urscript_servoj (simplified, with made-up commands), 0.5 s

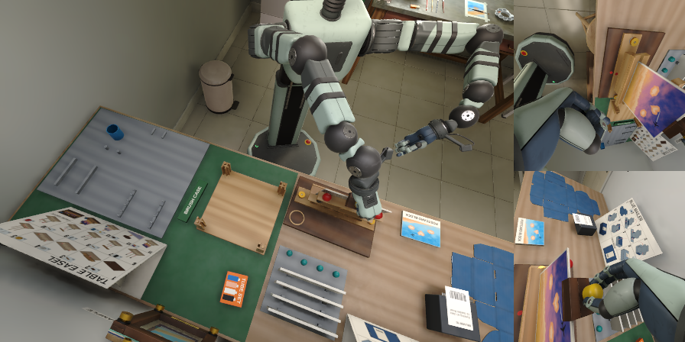R joints 126 -14 -2 49 -31 -45 27, 640 2 312, -24 12 -96, 93 31 -19, 16, tips 13 24 104, 20 53 105, 6 54 105, -9 36 47. L joints 124 72 55 112 35 -37 89, 479 189 283, 40 -92 -2, 24 9 97, 0, tips 18 -37 68, 14 -40 105, 5 -37 63, -8 -34 56. Torso joints 764. Base. Camera 806 -331 962, -41 7 -91, 11 99 3
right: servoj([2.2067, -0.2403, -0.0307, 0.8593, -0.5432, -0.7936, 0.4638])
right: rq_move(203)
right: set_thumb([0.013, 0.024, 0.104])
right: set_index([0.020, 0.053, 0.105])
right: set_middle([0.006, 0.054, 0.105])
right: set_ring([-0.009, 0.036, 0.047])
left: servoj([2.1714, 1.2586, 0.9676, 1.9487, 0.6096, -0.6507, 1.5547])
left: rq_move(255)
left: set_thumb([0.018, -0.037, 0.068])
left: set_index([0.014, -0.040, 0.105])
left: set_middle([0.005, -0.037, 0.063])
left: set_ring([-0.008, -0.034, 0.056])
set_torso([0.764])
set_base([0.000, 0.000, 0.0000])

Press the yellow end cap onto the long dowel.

right: servoj([2.1831, -0.2409, -0.0272, 0.8540, -0.5429, -0.7900, 0.4572])
right: rq_move(254)
right: set_thumb([0.017, 0.060, 0.085])
right: set_index([0.017, 0.033, 0.096])
right: set_middle([0.004, 0.035, 0.096])
right: set_ring([-0.008, 0.036, 0.047])
left: servoj([2.1690, 1.2549, 0.9673, 1.9427, 0.6076, -0.6536, 1.5543])
left: set_middle([0.005, -0.037, 0.062])
set_base([0.000, 0.000, 0.0002])
